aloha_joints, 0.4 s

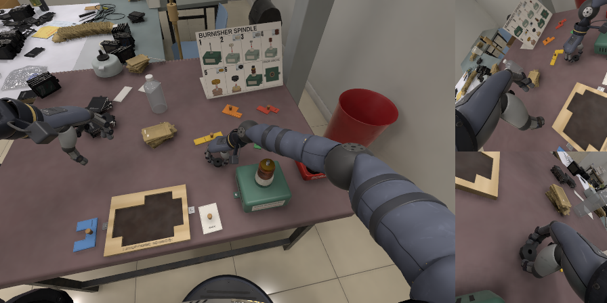R joints 62 6 -95 46 103 -36 -48, 587 50 21, 0 0 -100, 29 96 0, 30, tips 15 25 124, 24 70 125, 6 70 125, -10 40 63, -21 39 56. L joints 101 92 -99 133 75 -58 29, 420 319 322, 0 -1 -100, -95 30 0, 64, tips 15 -7 125, 24 -86 126, 6 -86 125, -10 -40 66, -22 -39 60. Torso joints 794. Base. Head 2 53. Camera 124 2 711, 60 2 -80, 3 -100 0
[1.766, 1.604, -1.732, 2.325, 1.301, -1.014, 0.500, 0.67, 0.015, -0.007, 0.125, 0.024, -0.086, 0.126, 0.006, -0.086, 0.125, -0.010, -0.040, 0.066, -0.022, -0.039, 0.060, 1.077, 0.098, -1.659, 0.799, 1.800, -0.621, -0.833, 0.32, 0.015, 0.025, 0.124, 0.024, 0.070, 0.125, 0.006, 0.070, 0.125, -0.010, 0.040, 0.063, -0.021, 0.039, 0.056, 0.794, 0.000, 0.000, 0.000, 0.027, 0.931]

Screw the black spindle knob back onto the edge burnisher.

[1.765, 1.605, -1.733, 2.324, 1.302, -1.012, 0.497, 0.67, 0.015, -0.007, 0.125, 0.024, -0.087, 0.125, 0.006, -0.087, 0.125, -0.010, -0.040, 0.066, -0.021, -0.039, 0.059, 1.170, 0.120, -1.604, 0.850, 1.886, -0.831, -1.030, 0.16, 0.016, 0.034, 0.122, 0.023, 0.063, 0.124, 0.006, 0.065, 0.124, -0.009, 0.040, 0.059, -0.021, 0.040, 0.054, 0.794, 0.000, 0.000, 0.000, 0.026, 0.929]
